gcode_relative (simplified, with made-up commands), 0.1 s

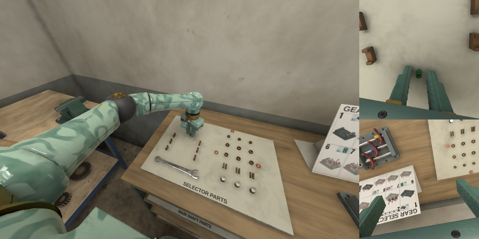R 516 -368 481, 0 0 -100, 0 100 0, 110. L 571 135 33, -1 1 -100, 37 93 0, 25. Base. Camera 137 30 525, 70 27 -66, 36 -93 0

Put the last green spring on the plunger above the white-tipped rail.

T2 G91 G1 X-0.7 Y-0.7 Z-0.9
